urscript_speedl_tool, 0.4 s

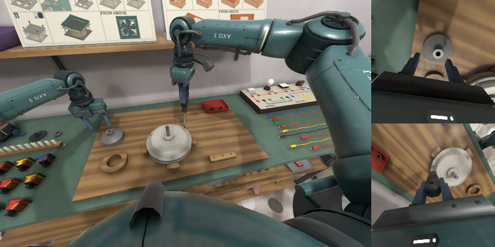R -5 264 415, 0 100 -1, -31 -1 -95, 31. L -388 397 399, 0 100 1, 95 0 30, 64. Base. Camera 518, 0 70 71, 100 0 0

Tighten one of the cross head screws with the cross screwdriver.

speedl(in_tool([-0.001, -0.002, -0.001, 0.01, 0.00, -2.13]), a=5) # right
rq_move(205) # right
speedl(in_tool([0.000, 0.000, 0.000, 0.00, 0.00, 0.00]), a=5) # left
rq_move(107) # left
set_base([0.000, 0.000, 0.000])
